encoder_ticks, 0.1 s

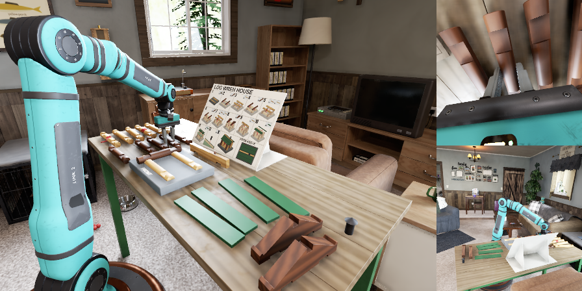R joints -36 6 109 0 66 -52, 568 364 18, 0 0 -100, -100 5 0, 28. Camera 77 -614 405, 59 72 -37, 77 -64 -2
1643,2111,3284,2049,2796,1462,28

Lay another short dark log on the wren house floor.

1646,2096,3270,2049,2826,1478,25
